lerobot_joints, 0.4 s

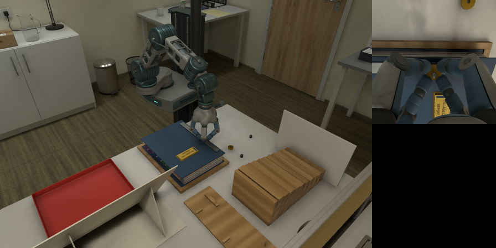R joints -26 -61 33 88 0 59 47, 231 510 842, 0 1 -100, 77 64 0, 19, tips 0 -19 156, 19 0 156, 0 18 156, -18 0 156. Torso joints 507. Base. Camera 929 1134 1597, -55 -59 -59, -72 69 -1
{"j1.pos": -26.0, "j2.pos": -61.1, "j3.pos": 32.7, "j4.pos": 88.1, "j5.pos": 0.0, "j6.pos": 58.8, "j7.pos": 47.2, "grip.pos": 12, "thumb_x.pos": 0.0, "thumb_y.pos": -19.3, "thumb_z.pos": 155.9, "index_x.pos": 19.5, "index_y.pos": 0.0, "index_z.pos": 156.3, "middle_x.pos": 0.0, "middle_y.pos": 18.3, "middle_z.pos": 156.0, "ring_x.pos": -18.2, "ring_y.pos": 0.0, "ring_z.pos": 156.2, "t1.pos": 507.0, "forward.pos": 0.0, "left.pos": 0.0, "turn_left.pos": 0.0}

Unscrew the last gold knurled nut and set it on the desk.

{"j1.pos": -22.1, "j2.pos": -65.8, "j3.pos": 34.9, "j4.pos": 84.1, "j5.pos": 0.1, "j6.pos": 60.9, "j7.pos": -1.6, "grip.pos": 2, "thumb_x.pos": 0.0, "thumb_y.pos": -7.3, "thumb_z.pos": 149.9, "index_x.pos": 0.4, "index_y.pos": 0.0, "index_z.pos": 145.2, "middle_x.pos": 0.0, "middle_y.pos": 0.3, "middle_z.pos": 146.5, "ring_x.pos": 0.8, "ring_y.pos": 0.0, "ring_z.pos": 146.2, "t1.pos": 507.3, "forward.pos": 0.0, "left.pos": 0.0, "turn_left.pos": 0.0}
